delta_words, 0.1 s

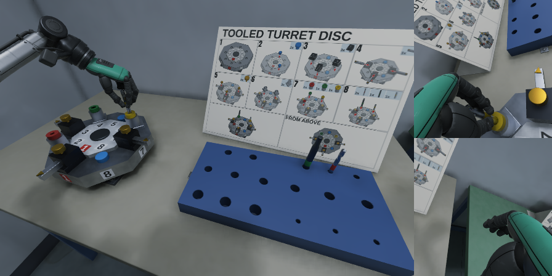R 473 81 86, -1 100 0, 67 0 74, 96, tips 15 -12 123, 21 106 124, 4 106 125, -13 107 122, -28 104 102. L -265 256 488, 1 100 3, -98 1 -21, 3, tips 15 -36 124, 24 -52 125, 6 -56 125, -10 -42 57, -22 -41 52. Base. Head 17 32. Camera 388, -3 64 76, 100 4 0

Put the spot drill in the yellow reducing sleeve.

R right 0 L right 1 down 6 close 3t499494498i500501500m500505498r500500500l501500501 B500500500
